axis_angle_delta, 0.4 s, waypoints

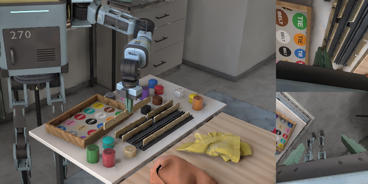R 385 -197 371, 0 0 -100, 0 -100 0, 110. L 464 396 96, 0 1 -100, 79 62 1, 3. Base. Camera 2035 0 1025, -86 24 -46, 25 97 3

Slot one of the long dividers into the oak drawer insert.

right position: 0.0 0.0 0.0
left position: -4.0 -13.5 -0.4; rotation: 0.00 0.08 1.00 3.2; gripper: 0.0
base: 0.0 0.0 0.0
